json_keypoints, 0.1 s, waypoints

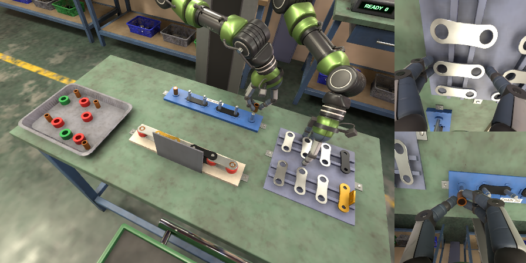R 332 163 930, 0 0 -100, -9 -100 0, 8, tips 0 -13 145, 12 12 147, -12 11 146. L 428 344 861, -2 0 -100, 97 -23 -2, 97, tips 0 58 145, 12 -57 146, -12 -57 147. Base. Camera 884 43 1439, -62 -9 -78, -18 98 2
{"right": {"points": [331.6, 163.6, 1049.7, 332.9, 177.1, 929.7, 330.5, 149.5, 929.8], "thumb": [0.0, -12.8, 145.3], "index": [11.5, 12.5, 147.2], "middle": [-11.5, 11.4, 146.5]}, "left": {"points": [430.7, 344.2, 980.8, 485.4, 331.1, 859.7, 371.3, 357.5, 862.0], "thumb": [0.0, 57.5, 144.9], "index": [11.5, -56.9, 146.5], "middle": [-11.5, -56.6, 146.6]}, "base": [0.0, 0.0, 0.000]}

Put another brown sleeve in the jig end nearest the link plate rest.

{"right": {"points": [332.6, 162.3, 1033.2, 333.0, 172.2, 913.2, 331.1, 152.3, 913.2], "thumb": [0.0, -6.5, 143.1], "index": [11.5, 5.1, 144.7], "middle": [-11.5, 7.0, 145.0]}, "left": {"points": [430.8, 343.4, 981.5, 485.6, 330.5, 860.3, 371.2, 357.0, 862.7], "thumb": [0.0, 58.5, 145.9], "index": [11.5, -57.2, 146.4], "middle": [-11.5, -57.0, 146.6]}, "base": [0.1, 0.1, 0.000]}
